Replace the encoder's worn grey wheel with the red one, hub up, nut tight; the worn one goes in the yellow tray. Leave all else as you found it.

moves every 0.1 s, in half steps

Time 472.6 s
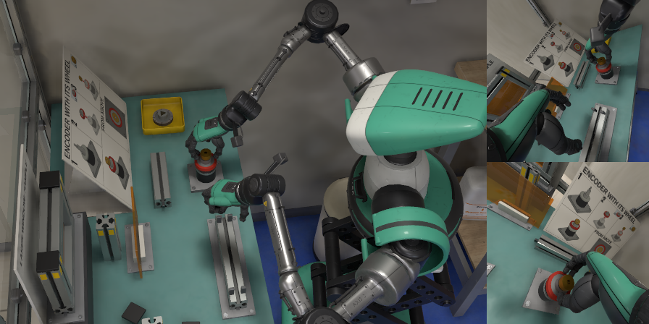C552 R491848530501600501400501496038t515521624i524573625m506573625r490540565l479539557e568780596 L506824469500600500585500448068t515495625i524412626m506412626r490460566l479461560e552796376

R499500502497410501500l500500502e534526528
R499498502497416501500
R497498501497418501500e503530509
R497500501498418499500e488546504 Le499500502
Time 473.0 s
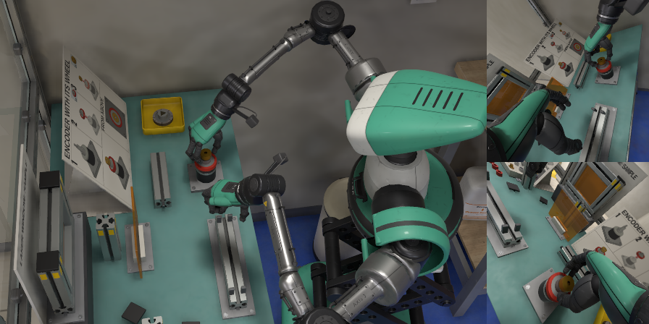C552 R491847530499600501423500436038t515521624i524573625m506573625r490540566l478539559e572786601 L506824469500600500585500448068t515495625i524412626m506412626r490460566l479461560e552796376

R497500501498416499500e473556493
R497500501498404499500e455556481
R497500501499392497500
R498500499499386497500
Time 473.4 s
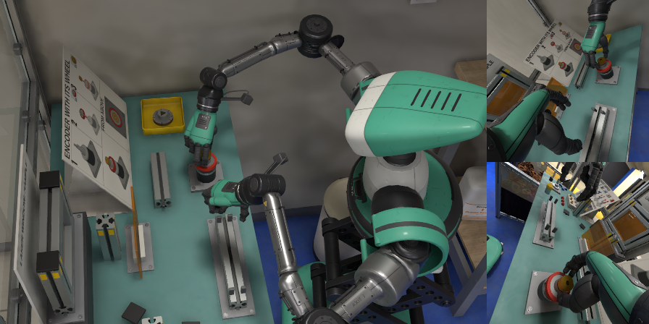C552 R491848531499600501481501402038t515521624i524573625m506573625r490540566l478539559e564796597 L506824469500600500585500448068t515495625i524412626m506412626r490460566l479461560e551797376

R499498497498386499500
R501500498499386497500e424502420
R501500498499386497500
R501498498501386498500e431490406
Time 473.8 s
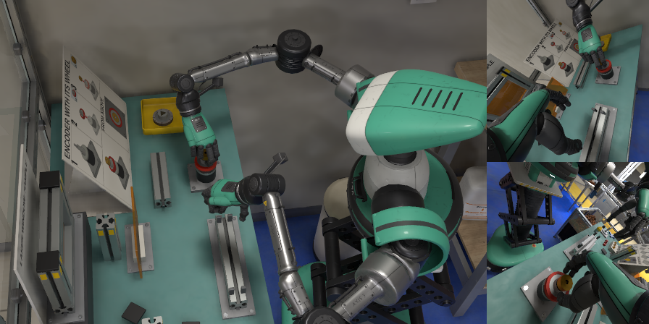C552 R491847531499600500551500414038t515521624i524573625m506573625r490540566l478539559e548798582 L506824469500600500585500448068t515495625i524412626m506412626r490460566l479461560e552796376

R501504498504384498500
R498498499504384498500e457482412
R499498497504388498500e470456421
R500496500503408499500e484448443
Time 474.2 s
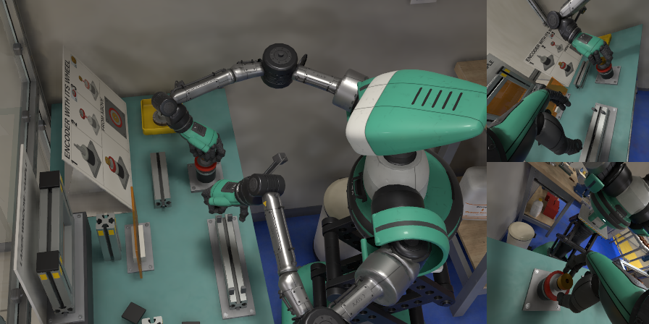C552 R490848530500600499600500491038t515521624i524573625m506573625r490540566l478539559e539793564 L506824469500600500585500448068t515495625i524412626m506412626r490460566l479461560e552796376

R502498501503434499500e493460464
R501498503503464499500
hold
hold
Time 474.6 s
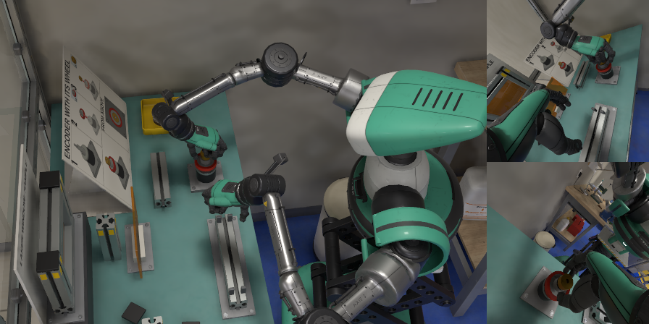C552 R491848531500600500598500522038t515521624i524573625m506573625r490540566l478539559e538788560 L506824469500600500585500448068t515495625i524412626m506412626r490460566l479461560e552796376

hold
R501498498500504500500t500502500i500499500m500498500
R501498498500506500500t500505500i500496500m500495500
R502500501500506500500
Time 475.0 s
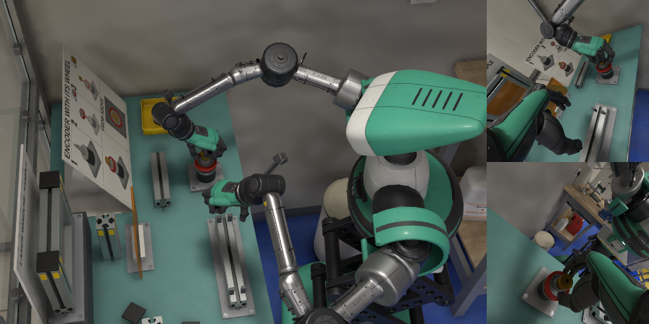C552 R491847530500600500598500520034t515523624i524572625m506571625r490540566l478539559e538788560 L506824469500600500585500448068t515495625i524412626m506412626r490460566l479461560e552796376

R502500501500508500500t500504500i500496500m500495500
R500500500500514500500t500504500i500496500m500496500
R500500500500526500500i500496500
R500500500500560500500t502519494i498491498m500491496r500500499l501500499e510504524
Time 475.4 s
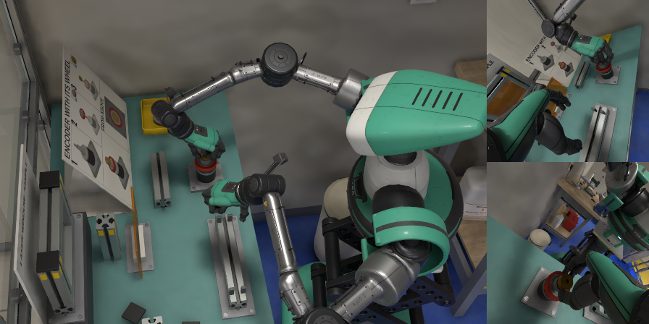C552 R491848530500600500599500512027t515526625i524569625m506567626r490540566l478539559e538789561 L506824469500600500585500448068t515495625i524412626m506412626r490460566l479461560e552796376

R500500500500594500500t504538483i497482494m499482491r500500497l500500497
R502498501499610502500t506542480i497480493m499481491l501500497e530498569
R502498501499614502500t505536484i497482494m499484493r500500497
R503498499497616501500t504532486i497484494m500486494r500500497l501501498e557490590
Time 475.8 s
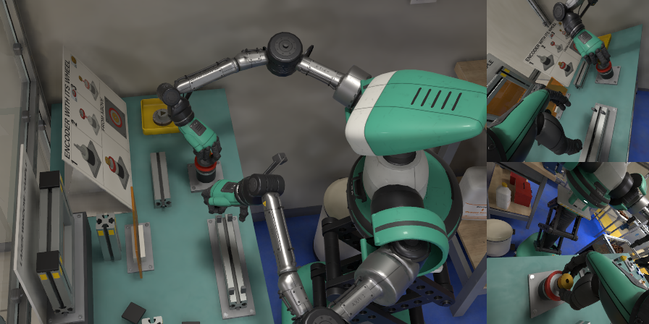C552 R490848531499600501585501448022t515529624i525567625m506565624r490540563l479540556e544789573 L506824469500600500585500448068t515495625i524412626m506412626r490460566l479461560e552796376

R504498498497616501500t504526490i498488496m500489496l500500498
R504498498497614501500t503520493i498491497m500492497r500500497l500500498
R504498498499614502500t503518494i498493498m500494498l500500498e581486580
R504498498499614502500t503516495i498494498m500495498r500501497l500501498
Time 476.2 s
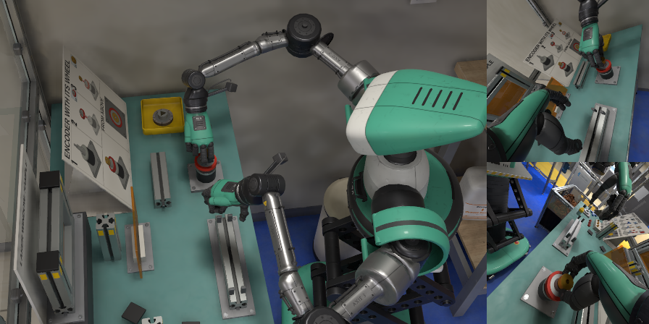C552 R490848531500600501507501400024t514528624i524567625m506565624r490540559l479540554e558787591 L506824469500600500585500448068t515495625i524412626m506412626r490460566l479461560e552796376

R504498498499612502500t503515496i499494499m500496499l500501498e573470549
R505498496499598502500t503519494i499492498m500494498
R503498495499584502500t504525491i499488497m500490496r500501499l500501499
R503498495499576502500t505529489i498486496m500488495l500501499
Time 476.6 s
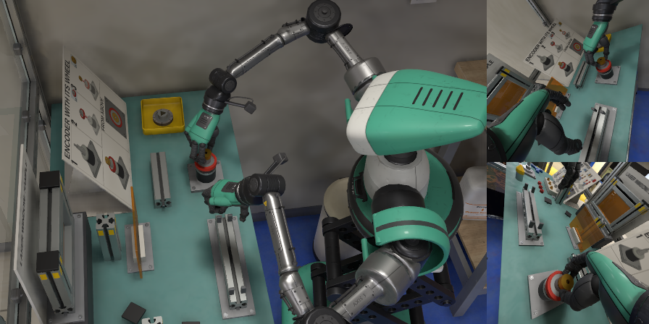C552 R491848531501600501439501420023t513528624i524567625m506565624r490541557l478541552e570781598 L506824469500600500585500448068t515495625i524412626m506412626r490460566l479461560e552796376

R503498495499572502500t506530489m500488495r499501499e518484505
R503498495501572503500t506529489r499501499e507504505
R503498495502574501500t506527490i498488497m500489496e493514500
R502498494502584501500t506524492i498489497m500490497r500501499e479520495
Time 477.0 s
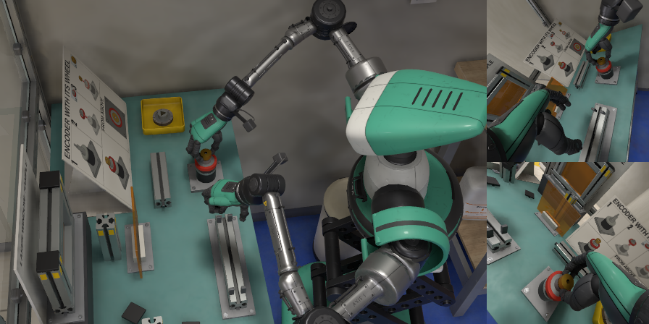C552 R491848531501600500407501463023t513528624i524567625m506565624r490542556l478542551e572780599 L506824469500600500585500448068t515495625i524412626m506412626r490460566l479461560e552796376

R502498494502596501500t506522493i498490497m500491497e459520481
R502498494501604503500t506520494i499491497m500492497
R499498494502610501500t505518495
R499496494502614501500t505516495i499491498m500493497e421474421
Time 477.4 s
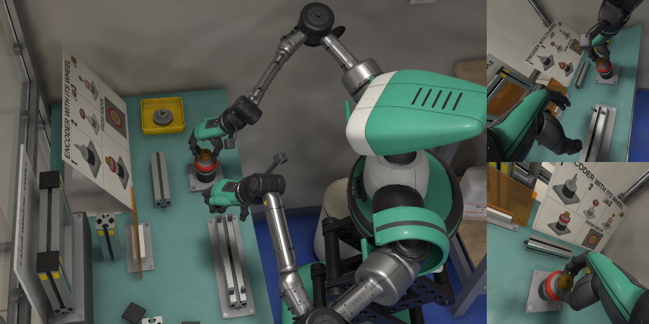C552 R491848531500600499406501535024t514528624i524567625m506566625r490543556l478542551e562781592 L506824469500600500585500448068t515495625i524412626m506412626r490460566l479461560e552796376

R499496494502614501500t504517495e426474414
R499498494502614501500t505520494i498491498m500492497e432480409
R498496496503614499500t505523492i498488496m500490496e441490413
R499496497503614499500t505524491e448504417
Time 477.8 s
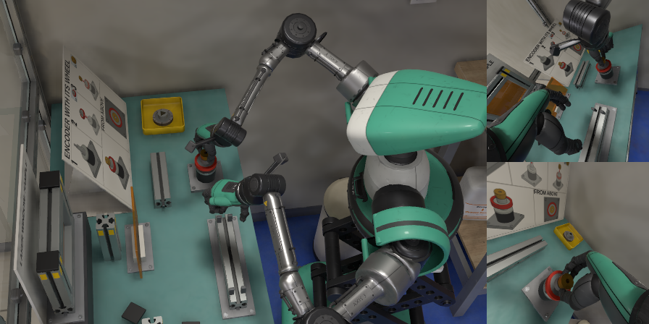C552 R491848531500600499463501593023t515528624i524568625m505566625r490543556l478542551e548777575 L506824469500600500585500448068t515495625i524412626m506412626r490460566l479461560e552796376

R499496497501614498500i498487496e459502423
R498496499501598498500t504525491m500489496e474492436
R500496500500574500500t503526491i498485496e482488449
R500496500502544501500
